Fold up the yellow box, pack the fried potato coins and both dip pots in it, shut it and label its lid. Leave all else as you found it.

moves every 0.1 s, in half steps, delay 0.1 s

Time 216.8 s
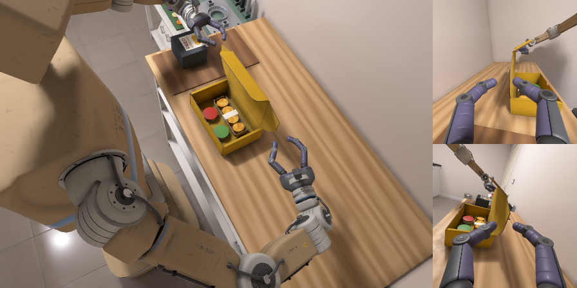C564 R564687344474504596593473526028t500477646i500522647e529653254 L515688444564500423423500436028t500522646i500478647e435653452

R507500537492490539500
R499496516496496520500
hold
R496498495
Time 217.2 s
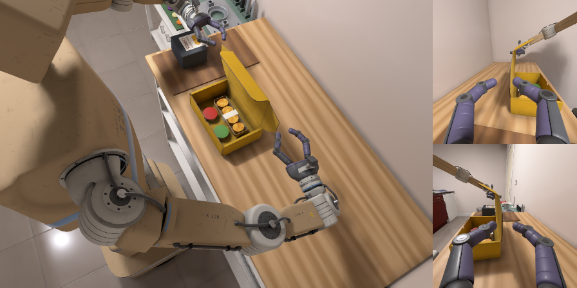C564 R566688351466500594594499534028t500477646i500522647e532653274 L515689445563500423423500437028t500522646i500478647e434653453

hold
hold
hold
hold
R493496499
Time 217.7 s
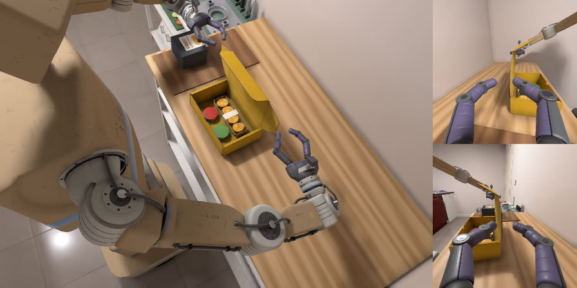C564 R566688351467500594594500533028t500477646i500522647e532653274 L515689445563500423423500437028t500522646i500478647e434653453

hold
hold
hold
R485494514t500505500i500495500 L503496479500498500500t500495500i500505500
R475494530 L508496463
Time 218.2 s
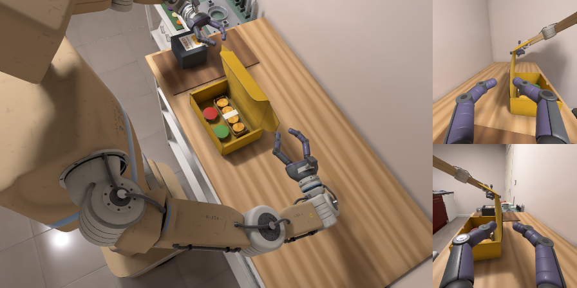C564 R566689351467500594594500533028t500477646i500522647e532653273 L515689444563500423423500437028t500522646i500478647e434653453

R469494537499502498500t500505500i500495500 L511494454500496500500t500495500i500505500
R471496536499504498500t500503499i500496499 L511494454t500497499i500504499
R472496534500504500500t500507497i500489496 L511494454502496499500t500493497i500510496
R474496533t500502499i500497499 L510496457t500498499i500503499
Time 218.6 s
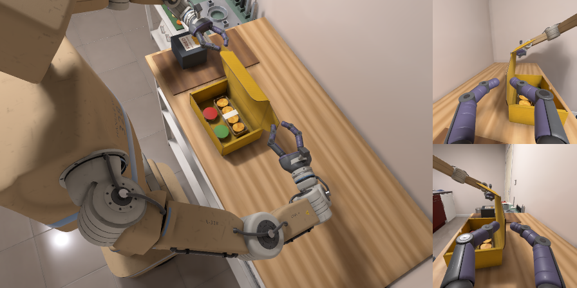C564 R562688358468500595595499532017t500483646i500517646e531655270 L518688437565499424424500435017t500517646i500483647e430655454

R481496520500502500500t500505499i500492498 L505496473t500495498i500508497
Rt500501502i500505502 Lt500499502i500500502
Ri500504502
R497496499t500502502 Lt500499502i500500503
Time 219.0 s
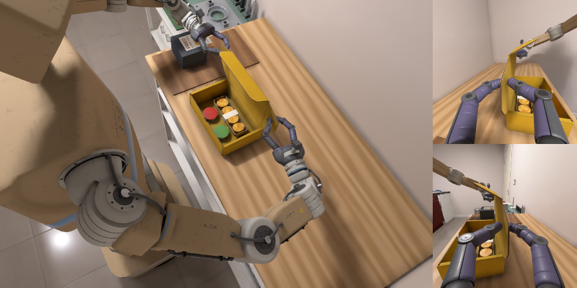C564 R558688363469500595595500531006t500488645i500511645e530657269 L520688432566500425425501434005t500512644i500490644e428657454

Rt500504501 L496496497t500496500i500503501
Rt500505500 Lt500495500i500504500
Rt500506500 Lt500495500i500506500
Rt500505497i500492497 Lt500498500i500502499
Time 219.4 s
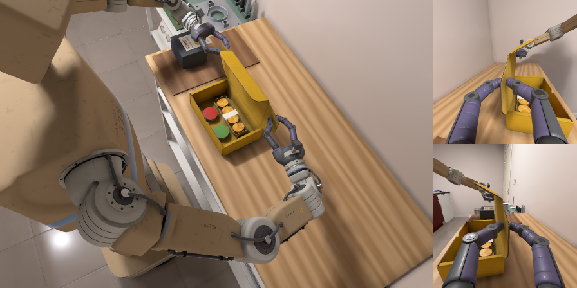C564 R559688363469500595595500531007t500491646i500515647e530657269 L520688432566500425425500434002t500509646i500490647e428657454

Rt500510495i500483494 Lt500495497i500510495
Rt500513492i500477489 Lt500490494i500518490
Ri500481491 Lt500486492i500522488
Rt500513493
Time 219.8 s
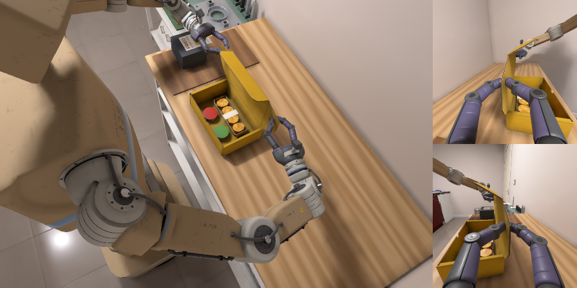C564 R559688363469500595595500531000t500495645i500510645e530657269 L520688431566500425425500434000t500507645i500492646e428657454

hold
Rt500512494 Le496498502
R495496498500502500500 L496498495500496500500
R489498496500514500500 L490498494498486501500
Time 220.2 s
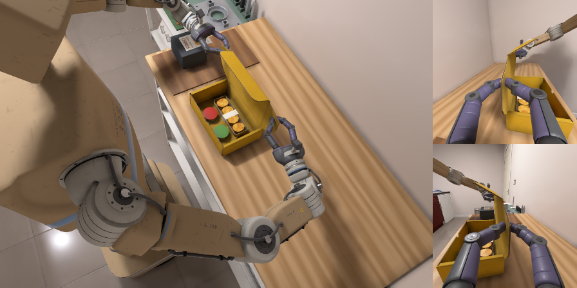C564 R559688363469500595595500531000t500496645i500510645e530657270 L520688431566500425425501434000t500506645i500492646e427657454

R481498494500526500500 L486500489498476501500
R473500491500538500500 L480500483500464500500
R470500493502546499500e426560418 L478500477502454499500e387570473
R467498496502552499500 L479498475500448500500
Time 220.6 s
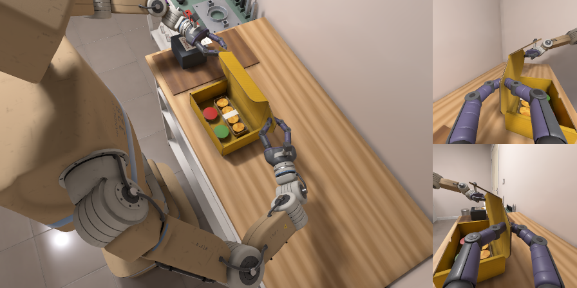C564 R556688362489501599599499511000t500496644i500510645e523665257 L518688430579500439439500421000t500506645i500492646e412666454

R467498501503554501500 L481498471500446500500
R465498506503556501500t500510495i500479490 L486498467499442498500t500489495
R462498510503558501500 L489498463499440498500
R461496515503558501500t500507497 L492496461499442498500
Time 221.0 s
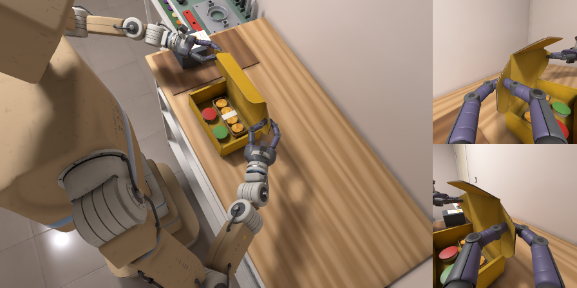C564 R552689361522500598598499478000t500499643i500513646e507675245 L515689426595501468468501405000t500504644i500490646e392678445

R464496518503558501500 L497496462499444498500
R467498523502560499500 L501498462499438498500
R468500525500564500500 L505500460499434498500t500491496i500524488
R472498525501562502500e378548638 L507500463498438501500e553534322
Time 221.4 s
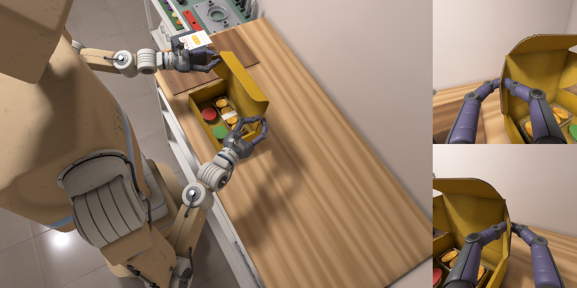C564 R546688364564499577577499436000t500498644i500512646e486689254 L515688420599499515515500401000t500504644i500491646e389691421

R477500525501556502500e397524640 L508500467498444501500
R481500525500546500500e420506624 L511500472500454500500
R480500519498534501500e445496592 L506500477501468502500e549490418
R475506508498518501500e462494545 L494506478501482502500e520492459
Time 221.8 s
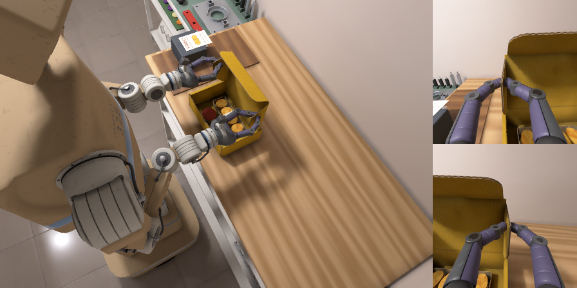C564 R543689367587499549549500413000t500497644i500511646e465696279 L516689416587499549549500413000t500505645i500491646e399695390

R469514495 L480514477
R465520488 L471520476
R466524485 L470524479
R470526488 L473526482
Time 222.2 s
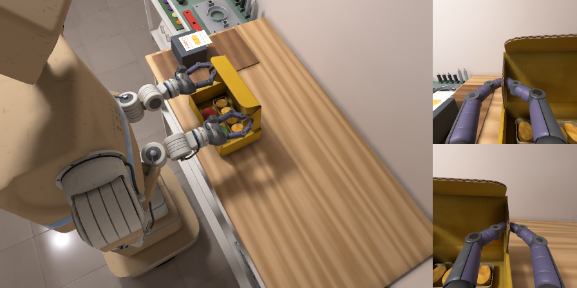C564 R538691365590500545545500410000t500497645i500511645e459695283 L511691413584500554554500416000t500505645i500492646e399694384

R471528490 L475528481
R471528492 L478528482
R473530491 L479532484
R477532494 L481532485
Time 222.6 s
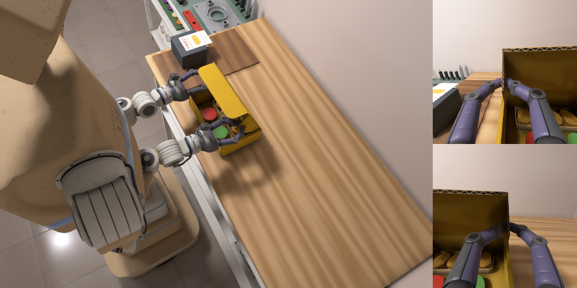C564 R533697362590500544544500410000t500497645i500511645e455695279 L506697410584500554554500416000t500506645i500492646e394694382

R479534493 L482534486
R479534494 L485536487
R483532497 L488534490
R489520501 L494522492
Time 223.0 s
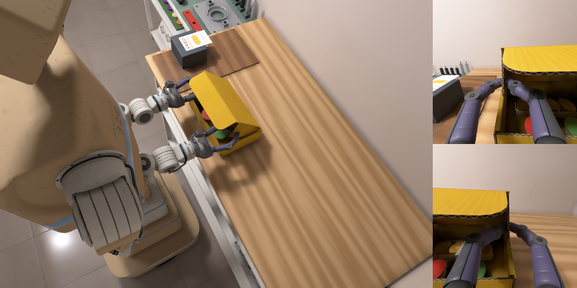C564 R529704360590500544544500410000t500497645i500511645e452694277 L502704407584499554554500416000t500506645i500492646e391694381

hold
R497500504 Lt500489494
hold
Rt500507496i500485493
Rt500502499i500495498
Rt500499500i500501500
Rt500497500i500503500
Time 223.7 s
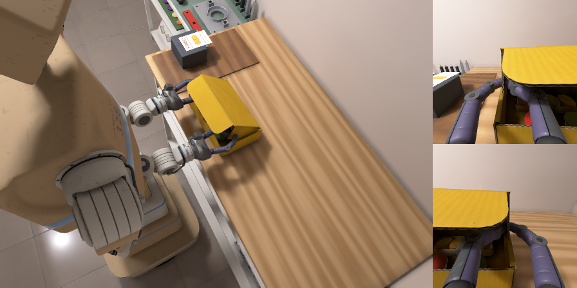C564 R528706359590500545545500410000t500496645i500511646e451694277 L502706407584500554554500416000t500506645i500492646e390693381

Rt500495500i500504500
hold
hold
hold
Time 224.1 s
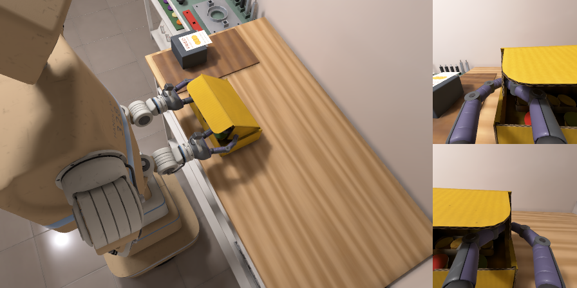C564 R528706360589500545545500411007t500492645i500516646e451694277 L502706407584500554554500416000t500506645i500492646e390693381

R493498495
R465498479500498500500
R439500461500492500500
R434500452501478497500e495490404
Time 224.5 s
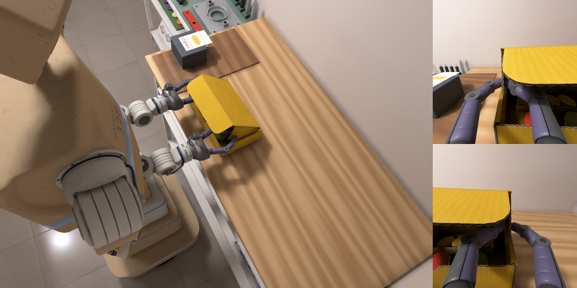C564 R526706359589500545545500411009t500491645i500517646e450694275 L502706407584500554554500416000t500506645i500492646e390693381

R446500449501464497500t500489501i500507500e531486376
R472498443502456499500t500476501i500520500
R495498436500452500500t500467502i500531501
R527498429500450500500t500461500i500538500
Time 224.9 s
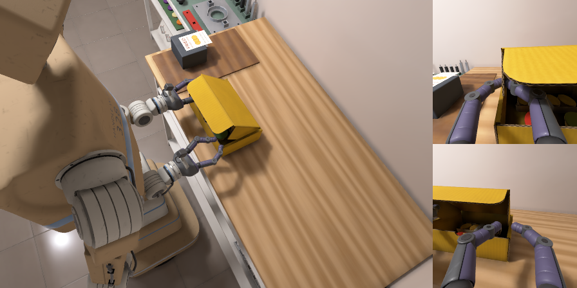C564 R514706349577500563563500423025t500481646i500523646e454691252 L502706407584500554554500416000t500506645i500492646e390693381

R550496433498452501500t500470500i500529500
R555482453495462503500i500516499
R548468479492474506500
R540460496490478507500
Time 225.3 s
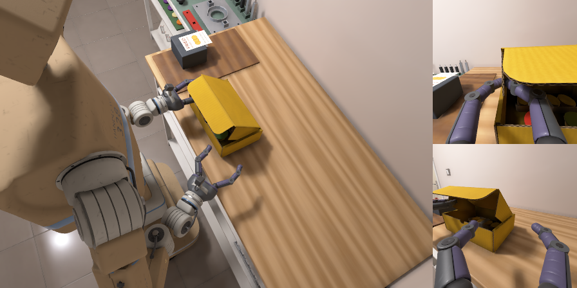C564 R521706337555501583583500445097t500444647i500557647e476677228 L502706407584500554554500416000t500506645i500492646e390693381

R537456502490480507500
R534456506488480508500
R531454509488480508500
R526452516488478508500
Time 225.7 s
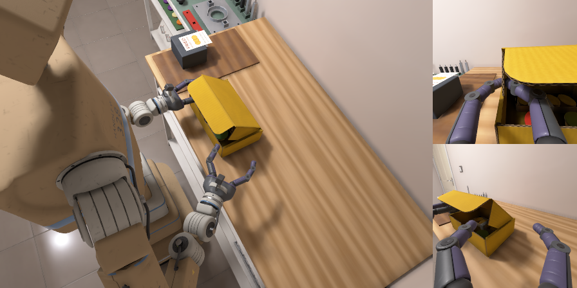C564 R529697336540511591592502460103t500440646i500560646e491666223 L502706407584500554554500416000t500506645i500492646e390693381

R522452523488478508500
R517456530488478508500
R510458535488480508500
R501466542488480508500
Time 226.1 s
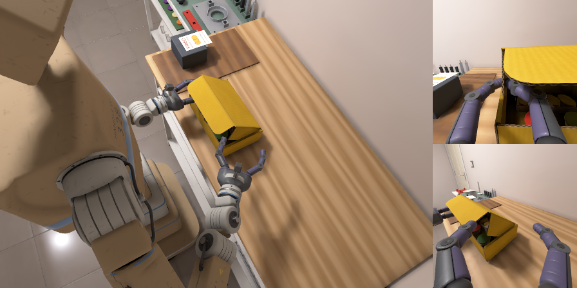C564 R534689341525520595596504474103t500440646i500560646e503657223 L502706407584500554554500416000t500506645i500492646e390693381

R491474545488478508500
R483482546488478508500
R476490547488478508500
R473498549488478508500
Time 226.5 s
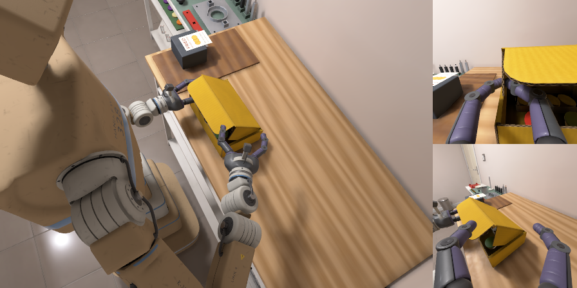C564 R533684349510529595599508488103t500440646i500560646e511657229 L502706407584500554554500416000t500506645i500492646e390693381

R474504546488480508500
R474510546488480508500
R475516544488478508500
R478524542488478508500
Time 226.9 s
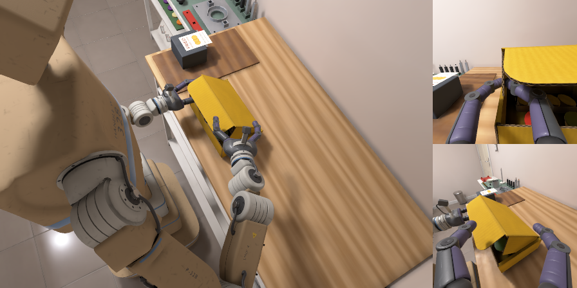C564 R528685359494536593599514501103t500440646i500560646e518660240 L502706407584500554554500416000t500506645i500492646e390693381

R479528539488478508500
R479534535488480508500
R484534530490482507500
R490532516493488504500
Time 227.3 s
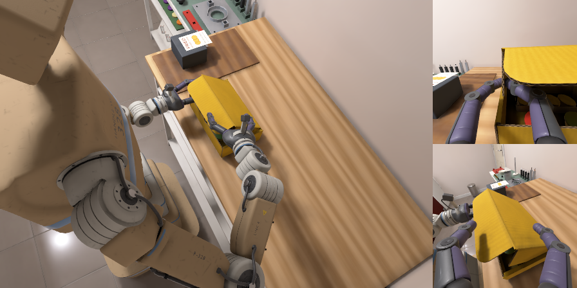C564 R523691367478543588597520515103t500440646i500560646e523662253 L502706407584500554554500416000t500506645i500492646e390693381

R494526505
R497516499
hold
hold
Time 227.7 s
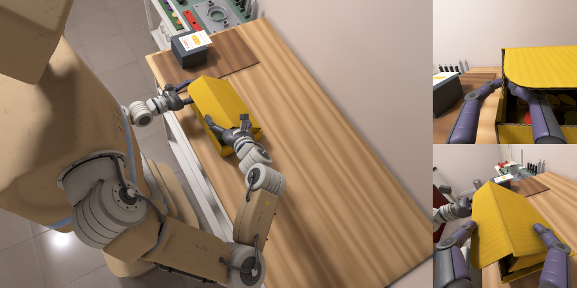C564 R522697369472544585596522520104t500440646i500560646e524663257 L502706407584500554554500416000t500506645i500492646e390693381

Li500521489
Rt500500499 Lt500495498i500510496
Lt500501500i500500501
Lt500502500i500498500
R496500500 Lt500504500i500496500
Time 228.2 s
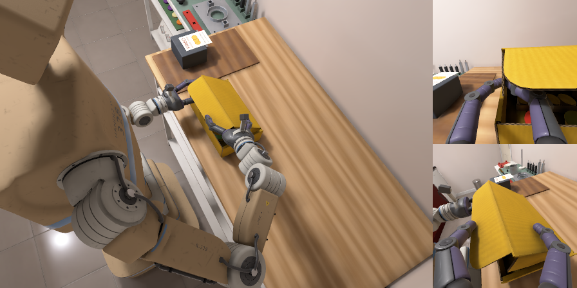C564 R522697369472545585596522520104t500439646i500560646e524663257 L502706407584500554554500416000t500507645i500491647e390693381

Ri500499501 Lt500507500i500495499
Rt500500501 Li500495499
Lt500505501
Li500499501
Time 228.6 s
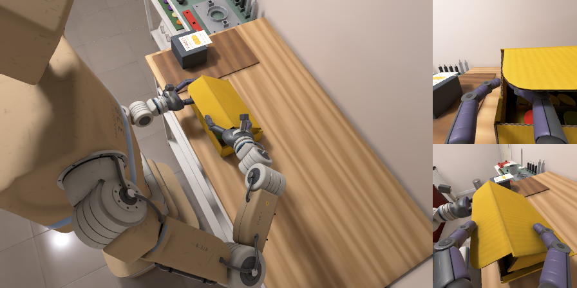C564 R522697369472545585596522520104t500439646i500560647e524663257 L502706406585500553553500415010t500513645i500486646e390693381

L480498492500504500500i500500501
L456500475500508500500
Rt500501500i500499500 L439500470500520500500
Rt500501500 L432498475499532498500e413492573
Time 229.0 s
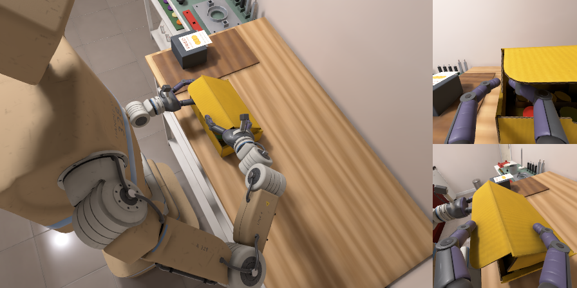C564 R522697369472545585596522520105t500439646i500560647e524663257 L499706404586500551551500414014t500515646i500485647e386693381

R500504500499502498500t500506501i500492501 L431498496499542498500
R506508499500504491500t500515501i500478501e502496495 L438500519500548500500
R508512498500504487500t500515501i500478501 L448498548502550499500
R504510500501504484500t500508500i500488500 L460498573502548499500
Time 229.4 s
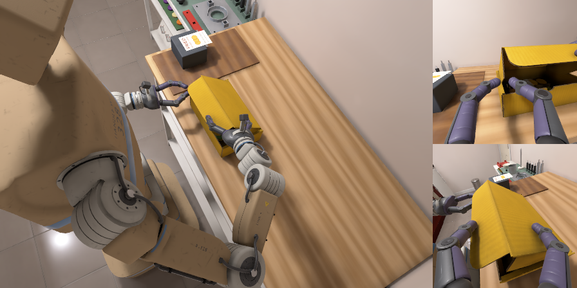C564 R523698369475545585596519519095t500443647i500555647e524663257 L486706402597501526526500403014t500515646i500485647e368690402

R500510500501504484500t500502500i500497500 L476498565500536500500
R501508502501504484500t500503499i500497499 L489496537500520500500
R503506501504506485500t500505499i500496499
R503506501505506487500t500507499i500494499
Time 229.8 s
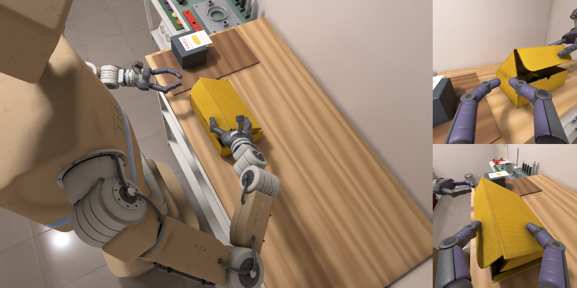C564 R524700370481547586598508517080t500449647i500546647e523664255 L480706413600501501501500400014t500515646i500485647e362680426

R504504500503506488500t500508500i500493500 L499498498
R505504502501506488500t500508500i500493500
Rt500508500
hold
